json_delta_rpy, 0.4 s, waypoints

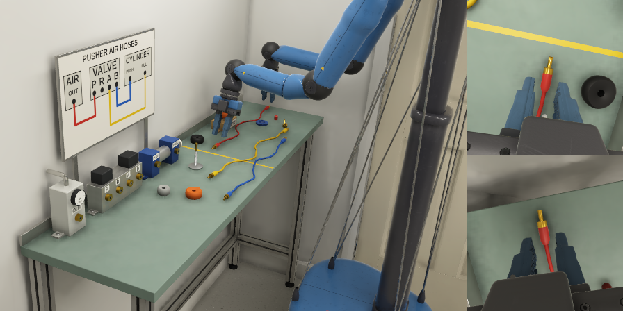R 541 -294 57, 7 -30 -95, -100 2 -8, 26. L 549 175 55, 8 30 -95, 100 -1 8, 26. Base. Camera -183 1848 775, 34 -85 -40, -92 -40 6

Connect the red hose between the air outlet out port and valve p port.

{"right": {"position": {"x": 5.1, "y": -9.5, "z": -40.4}, "rotation": {"roll": -0.5, "pitch": 1.4, "yaw": 0.0}}, "left": {"position": {"x": 6.0, "y": 5.6, "z": -37.9}, "rotation": {"roll": 0.4, "pitch": 1.3, "yaw": -0.4}}, "base": {"forward": -0.1, "left": 0.0, "turn_left": 0.0}}
